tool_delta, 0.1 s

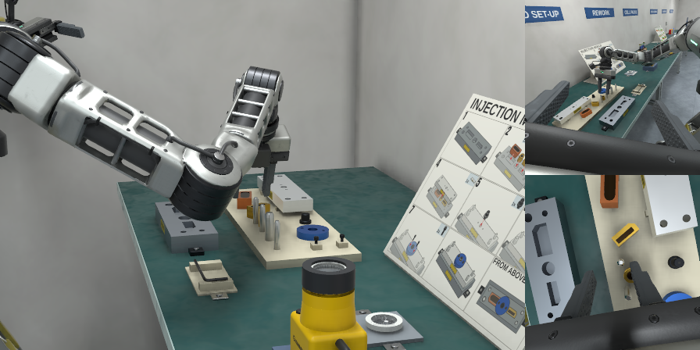R -22 387 1478, -10 93 36, 97 1 24, 46. L -411 152 1713, 75 7 -65, -63 35 -69, 110. Base. Camera 471, 0 24 97, 100 0 0

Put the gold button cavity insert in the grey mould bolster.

R489521510499493500501 L500500500 B500500500
